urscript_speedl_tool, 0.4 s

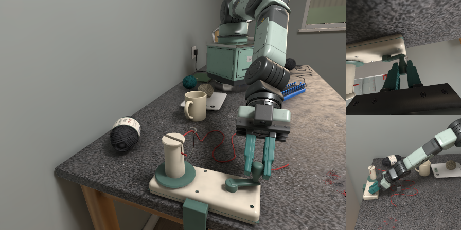R 142 244 284, -32 58 -75, 92 0 -39, 21. Camera 1069, -2 41 91, 100 5 0

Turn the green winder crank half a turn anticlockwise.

speedl(in_tool([0.027, -0.083, -0.038, -0.01, -0.01, -0.01]), a=5)
rq_move(212)
